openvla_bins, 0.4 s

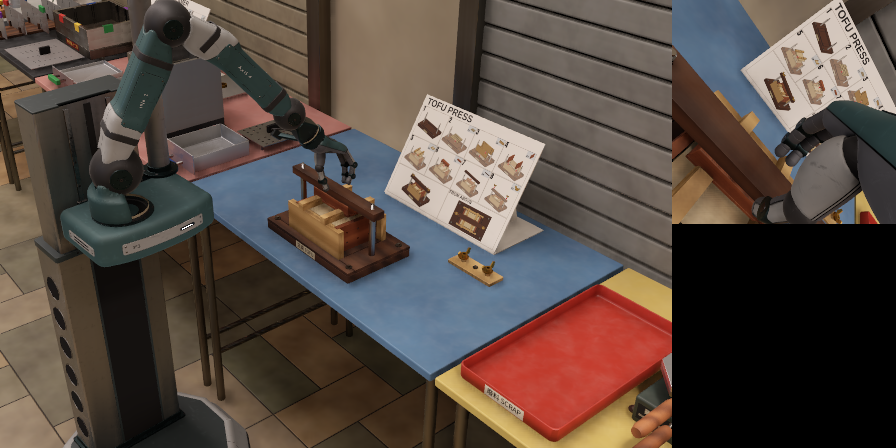R 0 -104 2093, 14 92 36, 78 -32 53, 46, tips 15 16 124, 21 77 126, 4 77 125. Base. Camera 1965, -1 -86 -51

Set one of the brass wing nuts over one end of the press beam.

127 114 120 128 128 128 122 128 128 128 128 128 128 128 128 128 128 128 128
